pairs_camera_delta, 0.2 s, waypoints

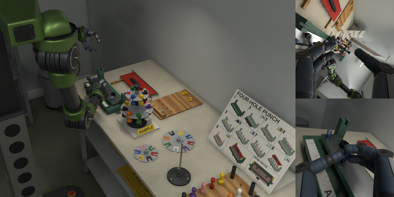R -288 -94 2096, 11 -40 91, 89 -37 -27, 2, tips 0 -10 129, 12 6 130, -12 11 131. L -308 -318 2130, 76 62 -20, 51 -76 -40, 40, tips 0 29 146, 12 -28 146, -12 -28 147. Base. Camera 2038, 2 -81 -58

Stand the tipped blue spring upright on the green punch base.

R: position x=+0 y=+1 z=+2 rotation rx=-0.1 ry=+0.1 rz=-0.1 grip=-2 thumb thumb_x=+0 thumb_y=+3 thumb_z=-1 index index_x=+0 index_y=+0 index_z=+0 middle middle_x=+0 middle_y=-5 middle_z=-2 | L: position x=+0 y=-2 z=-2 rotation rx=-2.0 ry=-0.1 rz=+0.9 grip=-1 thumb thumb_x=+0 thumb_y=+0 thumb_z=+0 index index_x=+0 index_y=+1 index_z=+0 middle middle_x=+0 middle_y=+0 middle_z=+0 | base forward=+0 left=+0 turn_left=+0.0
